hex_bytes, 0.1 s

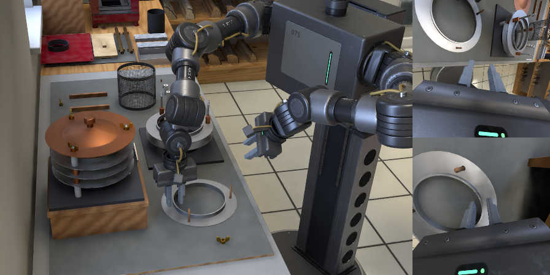R -54 985 1243, 0 100 0, -93 0 -36, 24. L 145 837 1288, -43 77 48, -6 -55 83, 31. Base. Camera 1019, 2 53 85, 100 -3 0

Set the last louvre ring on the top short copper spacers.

7FA7FF826800800800C8F81779D80674A84C729B74800800800
